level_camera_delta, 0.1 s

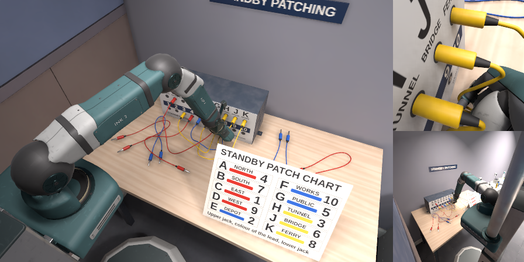R 77 914 777, -16 70 70, 68 59 -43, 2, tips 16 35 106, 18 57 108, 6 45 63. Base. Camera 963, -3 76 65, 100 5 0

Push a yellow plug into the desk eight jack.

R505498507503501499498t505521487i505479485m500500500 B500500500
